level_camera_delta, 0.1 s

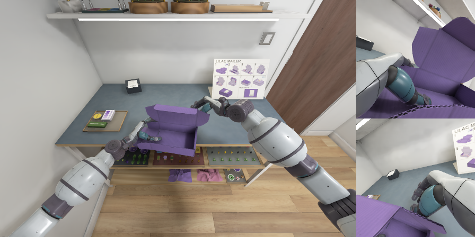R 82 479 533, -78 62 3, 3 -1 100, 12, tips 21 41 154, 30 74 155, 6 74 154. L -122 600 503, 90 38 23, 6 42 -91, 91, tips 37 -4 154, 30 -115 155, 6 -115 155. Base. Head 0 45. Camera 1448, 0 71 71, 100 0 0

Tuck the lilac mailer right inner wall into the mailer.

R546491497501501499504t500499500i500501500m500501500 L500508501502500501504t484503499i500501500m500501500 B500500500 E499500
